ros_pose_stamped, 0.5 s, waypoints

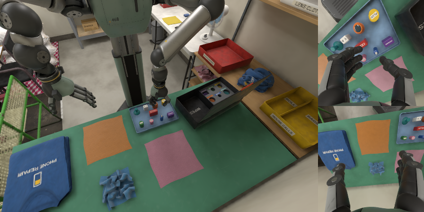R 515 -325 355, 0 0 -100, 0 100 0, 126, tips 0 -75 145, 23 74 147, 0 74 147, -23 74 147. L 470 60 143, 0 1 -100, 62 79 0, 41, tips 0 30 145, 23 -28 146, 0 -28 146, -23 -28 146. Base. Camera 955 -128 820, -55 21 -81, 35 94 0
right_pose: {position: {x: 0.5149, y: -0.3250, z: 0.3555}, orientation: {x: -0.001, y: 1.000, z: 0.002, w: 0.000}}
right_gripper: {position: 0.1261}
right_thumb: {thumb_x: 0.0000, thumb_y: -0.0753, thumb_z: 0.1451}
right_index: {index_x: 0.0230, index_y: 0.0736, index_z: 0.1467}
right_middle: {middle_x: 0.0000, middle_y: 0.0736, middle_z: 0.1467}
right_ring: {ring_x: -0.0230, ring_y: 0.0736, ring_z: 0.1467}
left_pose: {position: {x: 0.4704, y: 0.0599, z: 0.1434}, orientation: {x: -0.327, y: -0.945, z: -0.003, w: 0.003}}
left_gripper: {position: 0.0408}
left_thumb: {thumb_x: 0.0000, thumb_y: 0.0300, thumb_z: 0.1447}
left_index: {index_x: 0.0230, index_y: -0.0285, index_z: 0.1464}
left_middle: {middle_x: 0.0000, middle_y: -0.0285, middle_z: 0.1464}
left_ring: {ring_x: -0.0230, ring_y: -0.0285, ring_z: 0.1464}
base: {forward: 0.0000, left: 0.0000, turn_left: 0.000}

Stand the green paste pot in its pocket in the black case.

right_pose: {position: {x: 0.5148, y: -0.3255, z: 0.3554}, orientation: {x: -0.001, y: 1.000, z: 0.002, w: 0.000}}
left_pose: {position: {x: 0.4971, y: -0.0480, z: 0.1102}, orientation: {x: -0.047, y: -0.999, z: 0.000, w: 0.001}}
left_gripper: {position: 0.0389}
left_thumb: {thumb_x: 0.0000, thumb_y: 0.0290, thumb_z: 0.1447}
left_index: {index_x: 0.0230, index_y: -0.0280, index_z: 0.1463}
left_middle: {middle_x: 0.0000, middle_y: -0.0280, middle_z: 0.1463}
left_ring: {ring_x: -0.0230, ring_y: -0.0280, ring_z: 0.1463}
